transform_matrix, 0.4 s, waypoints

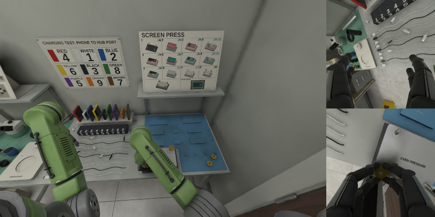R 379 100 70, 0 0 -100, 44 -90 0, 3, tips 19 -9 146, 18 10 146, -18 10 146, -18 -8 146. L 417 505 223, 19 47 -86, -26 -82 -50, 126, tips 18 74 147, 18 -74 146, -18 -74 146, -18 74 147. Base. Camera 116 4 718, 74 3 -67, 4 -100 0
right matrix: 0.896 0.444 -0.001 0.379 0.444 -0.896 -0.002 0.100 -0.002 0.001 -1.000 0.070; gripper: 0.003; thumb: 0.019 -0.009 0.146; index: 0.018 0.010 0.146; middle: -0.018 0.010 0.146; ring: -0.018 -0.008 0.146
left matrix: 0.947 -0.258 0.193 0.417 -0.320 -0.824 0.467 0.505 0.039 -0.504 -0.863 0.223; gripper: 0.126; thumb: 0.018 0.074 0.147; index: 0.018 -0.074 0.146; middle: -0.018 -0.074 0.146; ring: -0.018 0.074 0.147
base: 0.000 0.000 0.000

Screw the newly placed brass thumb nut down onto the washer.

right matrix: 0.941 0.340 -0.003 0.379 0.340 -0.941 -0.003 0.099 -0.003 0.002 -1.000 0.069; gripper: 0.001; thumb: 0.018 -0.008 0.145; index: 0.018 0.009 0.145; middle: -0.018 0.007 0.145; ring: -0.017 -0.008 0.146
left matrix: 0.947 -0.257 0.194 0.417 -0.320 -0.824 0.468 0.505 0.040 -0.505 -0.862 0.223; middle: -0.018 -0.074 0.147
